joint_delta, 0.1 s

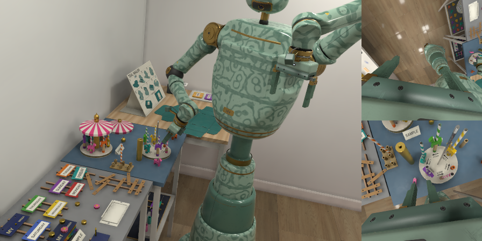R joints 13 43 -70 115 45 -119 -11, 251 -266 132, 23 -41 -88, -87 -50 0, 26. L joints 5 140 2 123 161 -83 47, 300 350 593, 0 0 -100, 0 -100 0, 110. Torso joints 557. Base. Camera 1250 880 948, -62 -66 -42, -76 65 11

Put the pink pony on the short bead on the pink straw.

R511430529404521504538500 B500500500
